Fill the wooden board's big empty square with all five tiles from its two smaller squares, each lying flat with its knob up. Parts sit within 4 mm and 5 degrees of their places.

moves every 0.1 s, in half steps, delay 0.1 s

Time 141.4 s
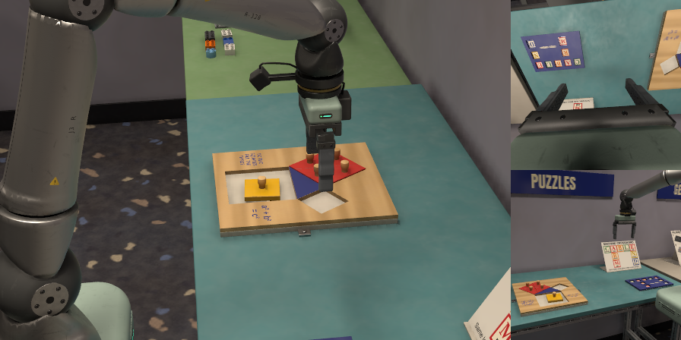C529 R515661531500600500490500600110e441575488

hold
B500505500
B500517500
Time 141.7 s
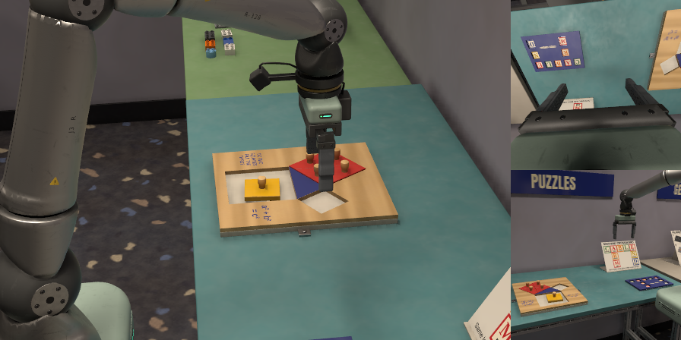C529 R515661532500600500490500600110e441575488

B500532500
B500545500
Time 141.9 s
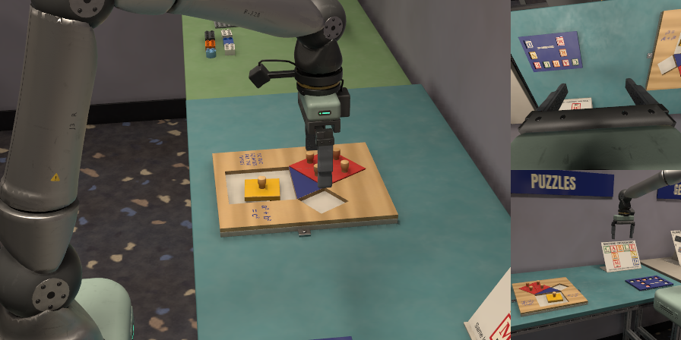C529 R515661538500600500490500600110e440575495

B500553500
B500553500
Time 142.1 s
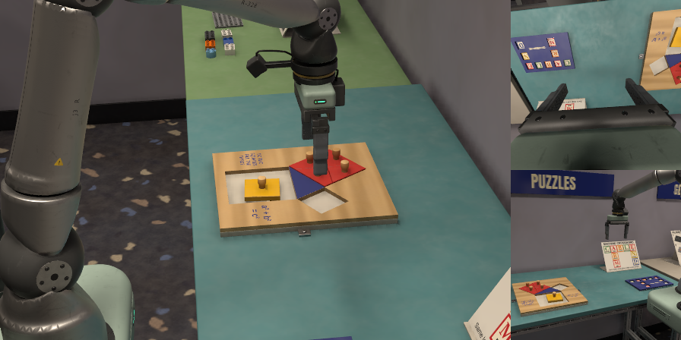C529 R514661550500600500490500600110e439575506

B500547500
B500536500
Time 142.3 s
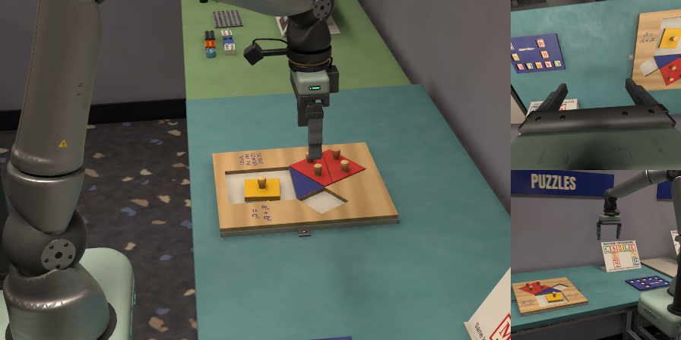C529 R512661561500600500490500600110e438575517

B500522500
hold
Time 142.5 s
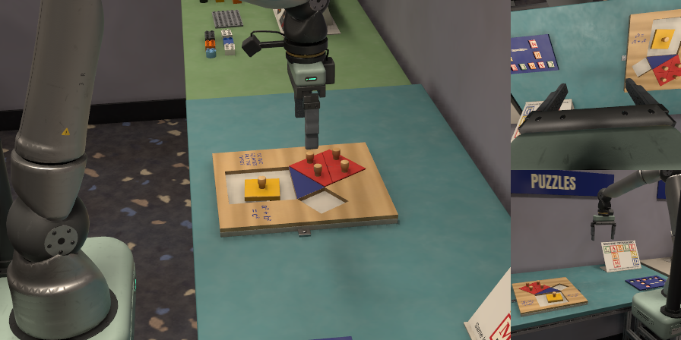C529 R512661567500600500490500600110e438575523

hold
hold
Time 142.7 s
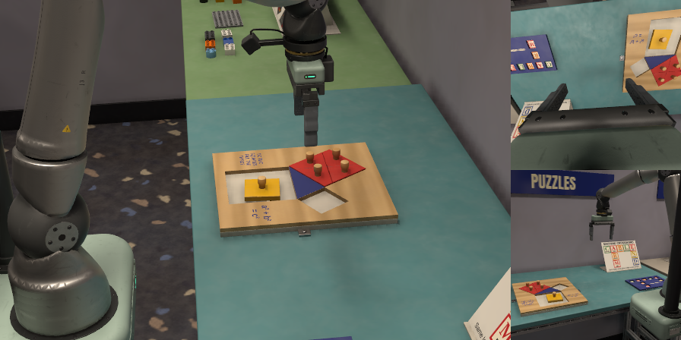C529 R512661567500600500490500600110e438575523

hold
hold
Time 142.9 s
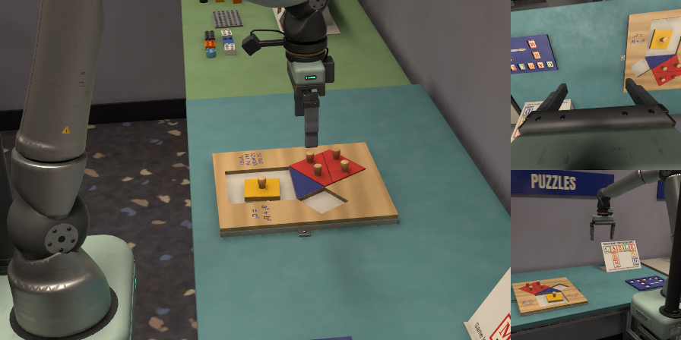C529 R512661566500600500490500600110e438575523

hold
R496508515500500500496
R491516531500498500487
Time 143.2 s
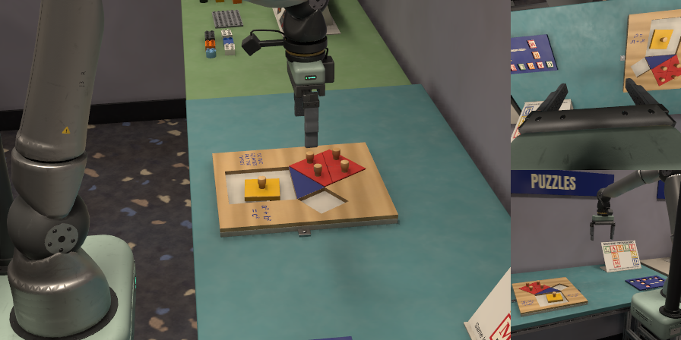C529 R512661567500600500491500600108e438575523

R484528552500496500500
R479536571500496500491
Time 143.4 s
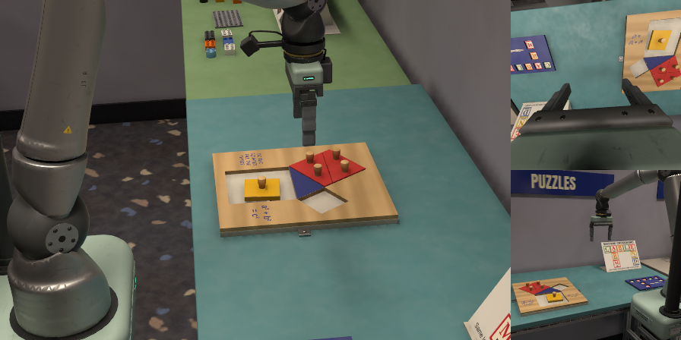C529 R511663571500600500489500599097e439576525

R475542582500496500500
R474546587500496500491
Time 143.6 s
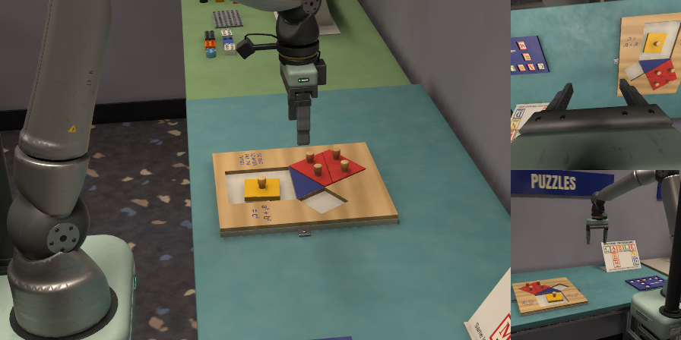C529 R508668580500600500488500599088e442577529

R474548587500496500500
R474548590501496498491
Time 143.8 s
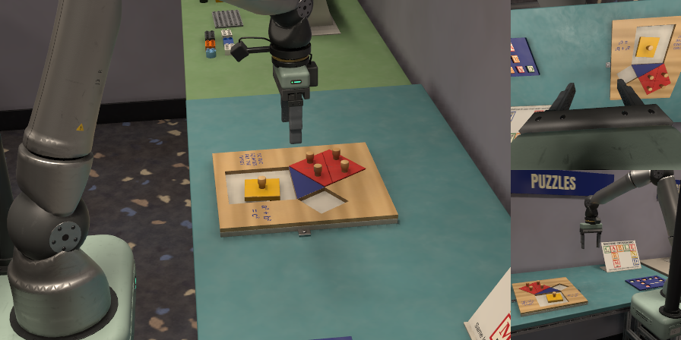C529 R505673590500600500486500599079e445580535

R474550587501496498500
R475552585500494500491
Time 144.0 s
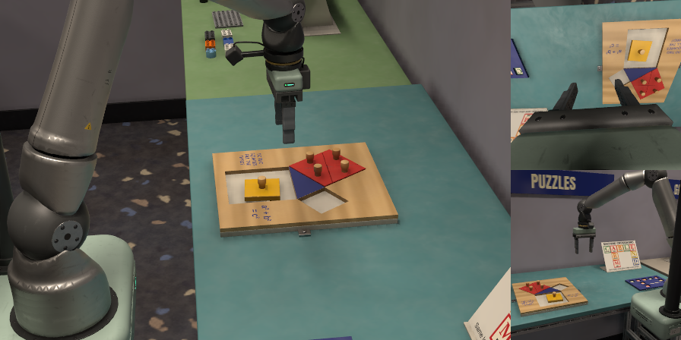C529 R502679600500600500485500599070e447583541

R475556582500494500500
R475558582503496500491
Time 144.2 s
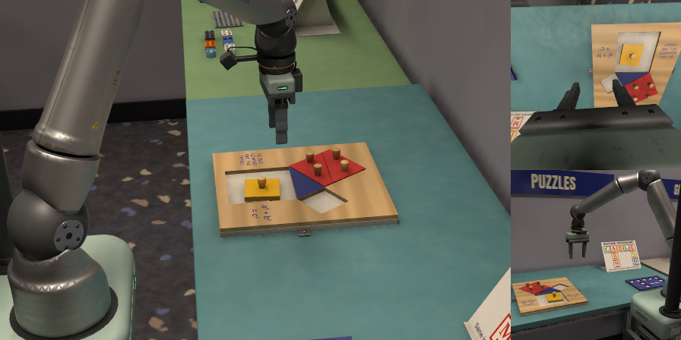C529 R500685609500600499483501598061e450587547

R476562578503496500500
R479568575500496500491
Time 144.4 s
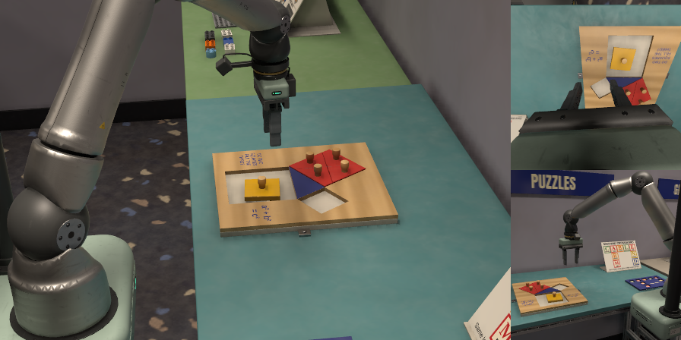C529 R497691618500600500481500598052e452591554

R478574569500496500500
R481580562501496498497
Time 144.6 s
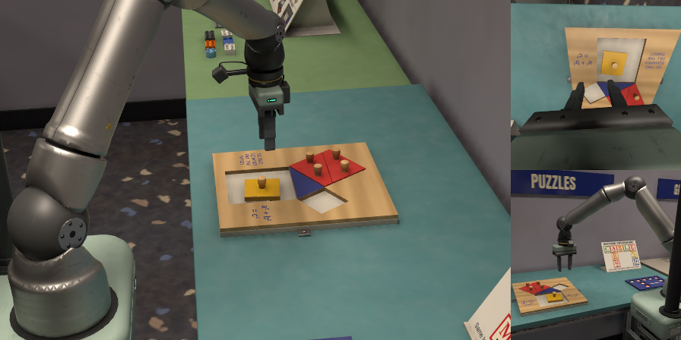C529 R494699626500600499480501598043e454597561

R488580544501496498500
R492574529
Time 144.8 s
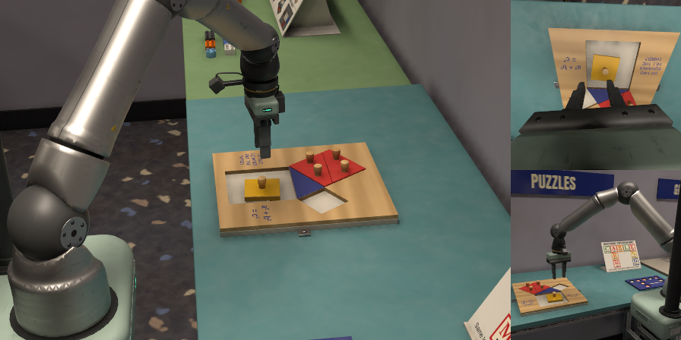C529 R492708633500600499478501598040e456603567

R496556515
R499536504
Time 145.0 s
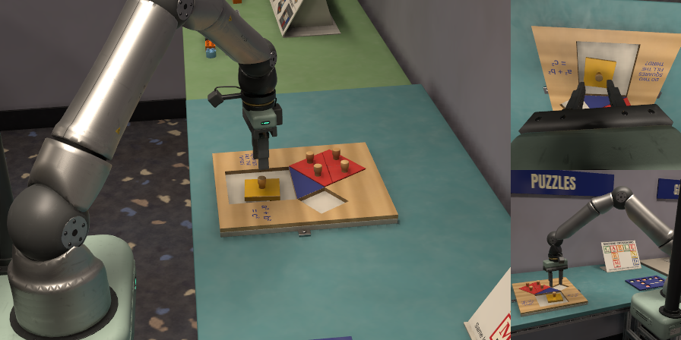C529 R492716635500600500478501597040e457606570

R500518500
hold
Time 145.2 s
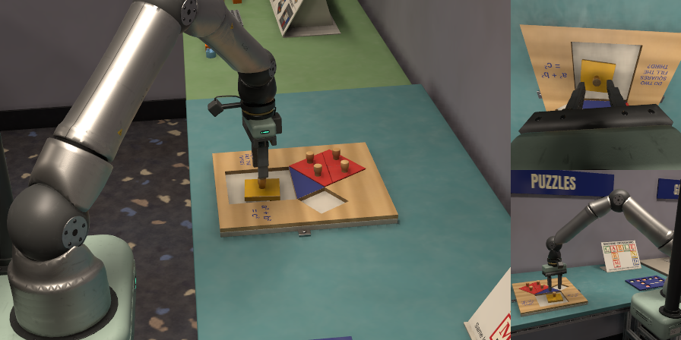C529 R492719635500600500478500597040e457607571

hold
hold
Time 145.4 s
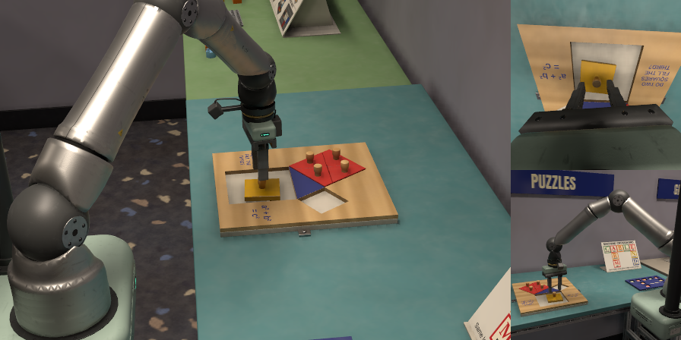C529 R492720635500600500478500597040e457607571

hold
R503514502
R503528505
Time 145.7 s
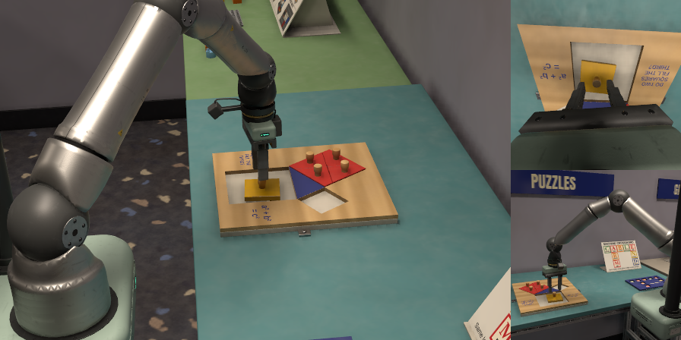C529 R492722636500600500478500597040e458608572

R502532504
R502526501
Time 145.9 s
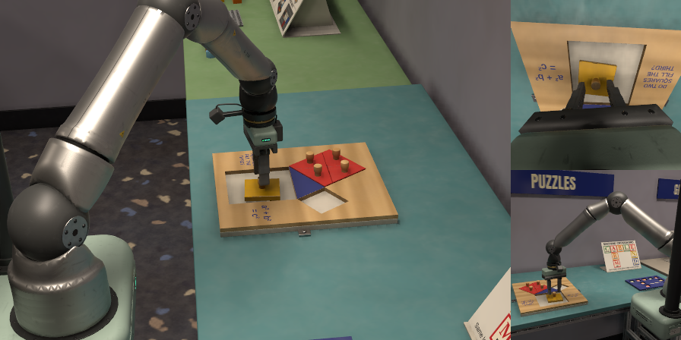C529 R492724636500600500478500597040e458610573

R500516500
hold
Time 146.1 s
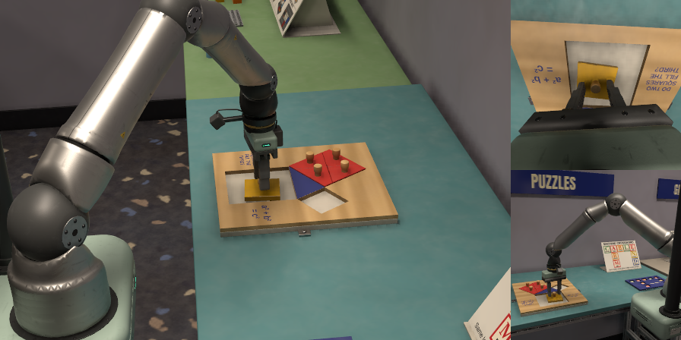C529 R492727636500600500478500597040e459611574

hold
R500500500500500500460
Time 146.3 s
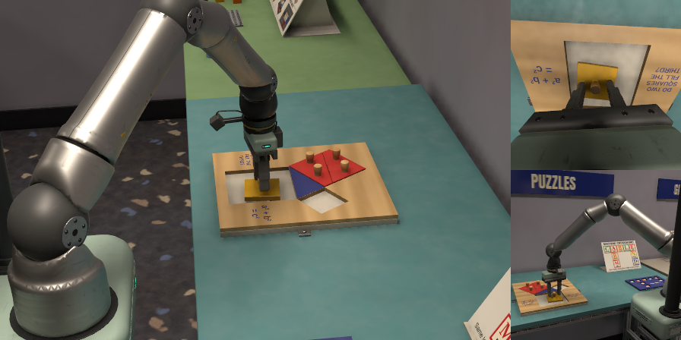C529 R492727636500600500478500597040e459611574

hold
hold
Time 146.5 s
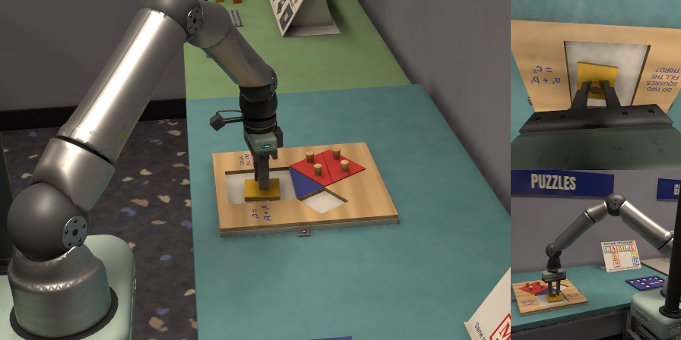C529 R492727636500600500478500597017e459611574

hold
R500496500
R500478500
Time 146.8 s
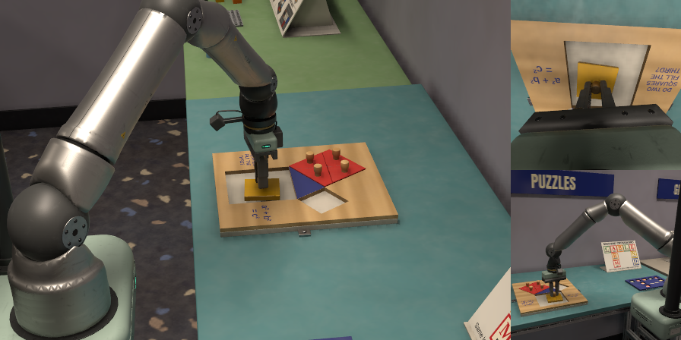C529 R492727636500600500478500597016e459611574

R500460500500498500500
R502464501500494500500
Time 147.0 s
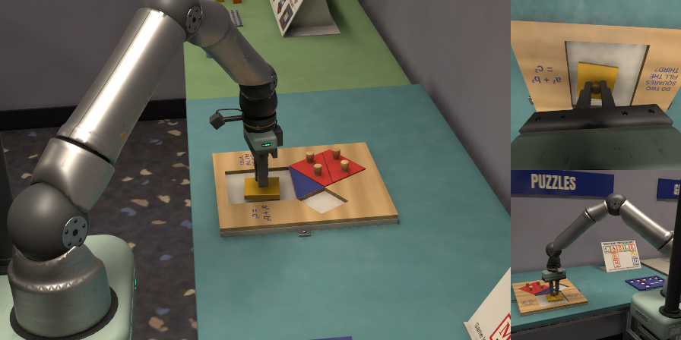C529 R492723636501600500477500597016e458609572

R500478503499488502500
R498488509500478500500
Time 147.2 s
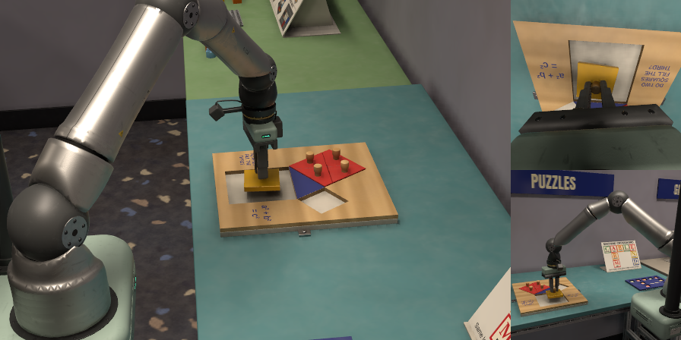C529 R492720636500600500474500597016e458608571

R497492513500468500500
R496498515500466500500
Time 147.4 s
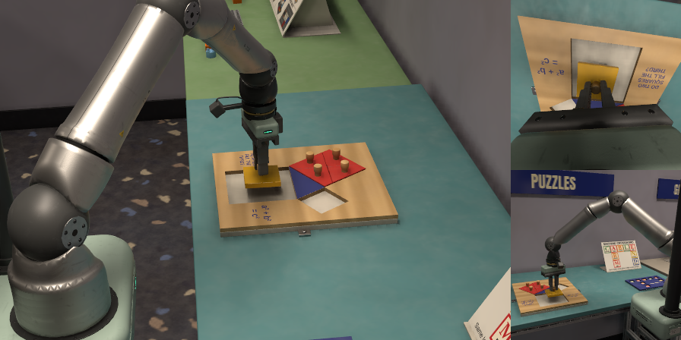C529 R492719638500600500465500593016e459608571

R496504512500466500500
R495506509500464500500
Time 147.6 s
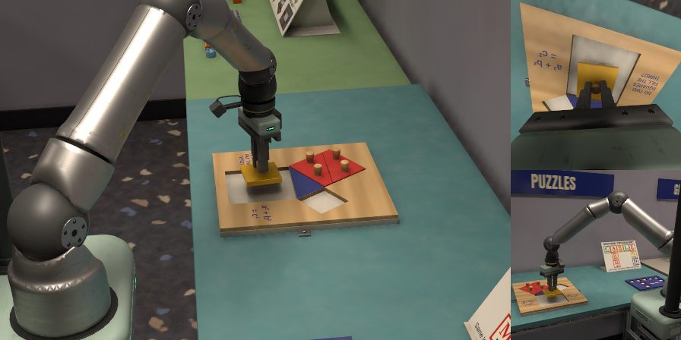C529 R491719639500600500449500586016e459609571

R498508506500464500500
R500510503500466500500
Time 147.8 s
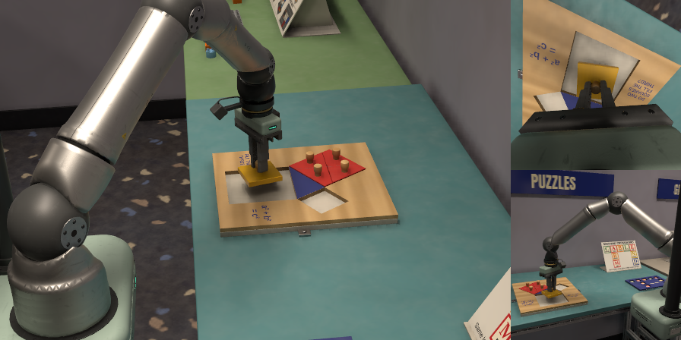C529 R491720640500600500438500578016e461610571

R499510502500468500500
R500508500500474500500
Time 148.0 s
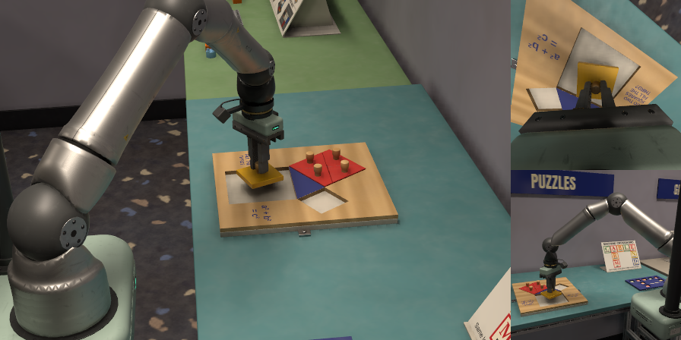C529 R491721640500600500428500570016e462611571

R500504500500484500500
R500502500500492500500
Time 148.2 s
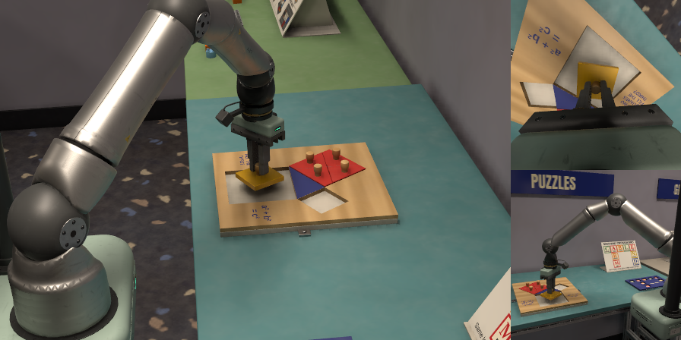C529 R491721640500600500424500565016e462611571

hold
hold
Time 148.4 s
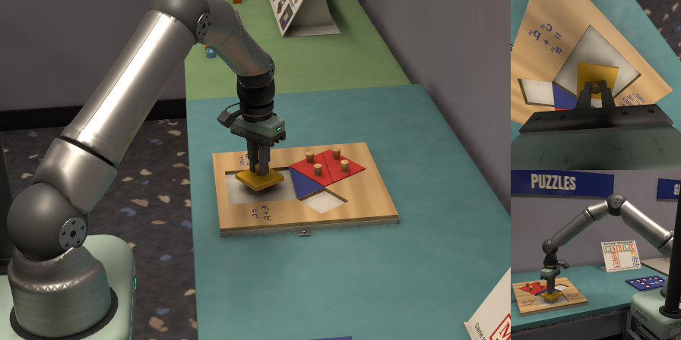C529 R491722640500600500423500564016e463612571

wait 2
R501506498
R500512497
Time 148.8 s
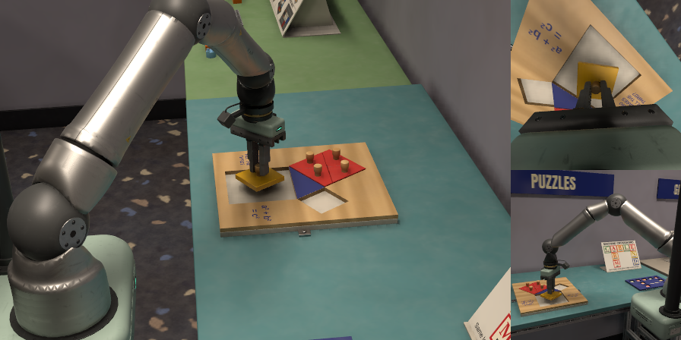C529 R491722640500600500423500564016e463612571

R500514497
R500514500
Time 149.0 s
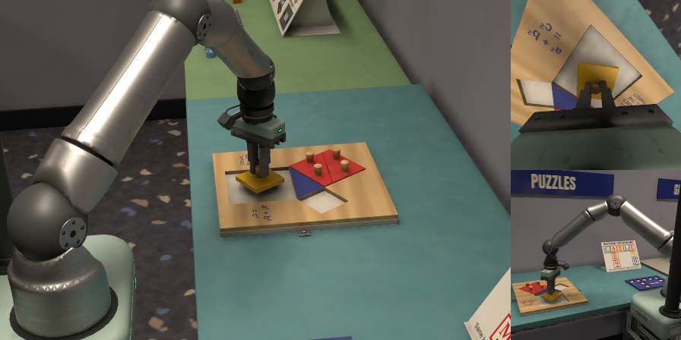C529 R491723640500600500423500564016e463612572

R500512500
R500512500
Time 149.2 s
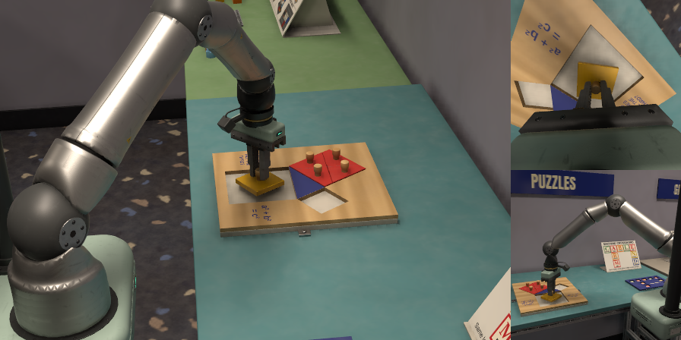C529 R491725640500600500423500564016e463613572

R500510500
R500508500
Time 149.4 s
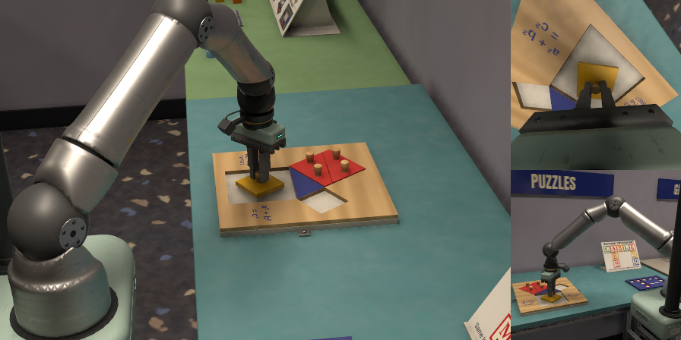C529 R491726640500600500423500564016e463614573

hold
R500502500
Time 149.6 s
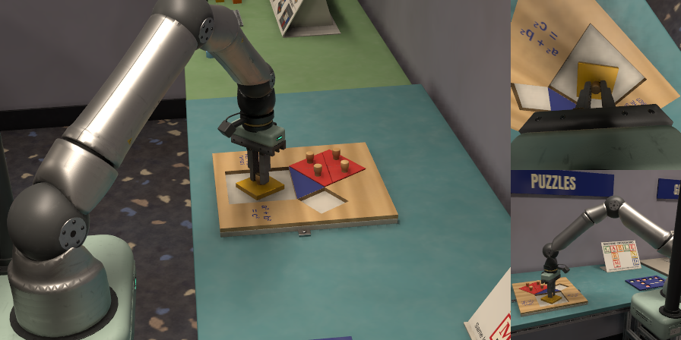C529 R491727640500600500423500564016e464614573

hold
hold
R500502500500500500524
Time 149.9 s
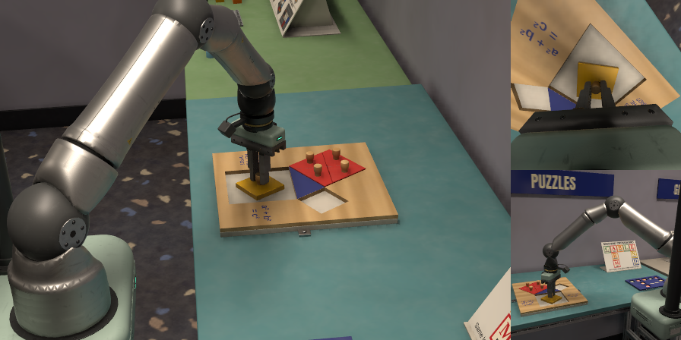C529 R491727640500600500423500564016e464614573

hold
hold
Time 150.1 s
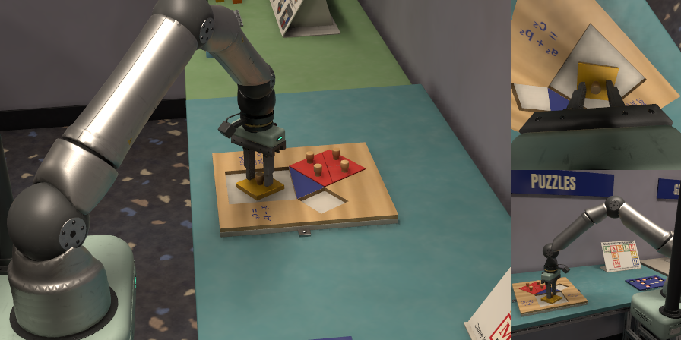C529 R491727640500600500423500564040e464614573

hold
R500490500
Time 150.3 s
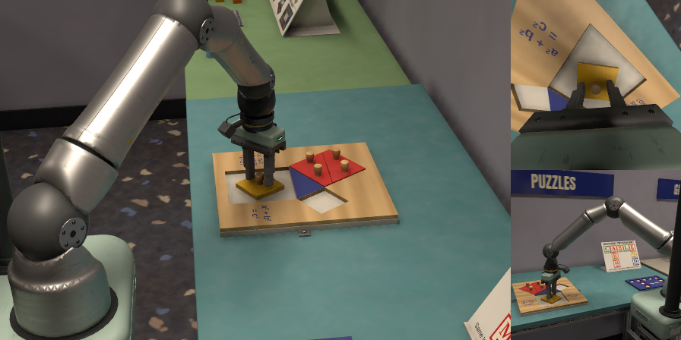C529 R491727640500600500423500564040e464614573

R500470500
R515456504
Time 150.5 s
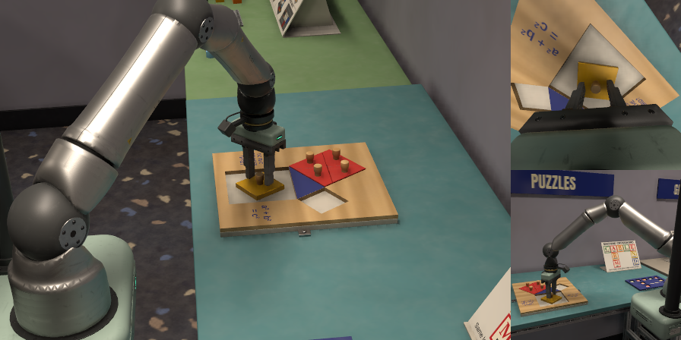C529 R491724640500600500423500564040e463612572

R542452511
R566468517
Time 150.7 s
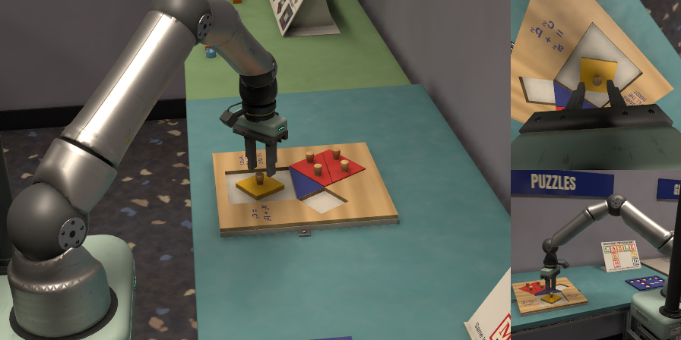C529 R495718641500600500423500564040e464612571

R582488519
R588504521500498500500
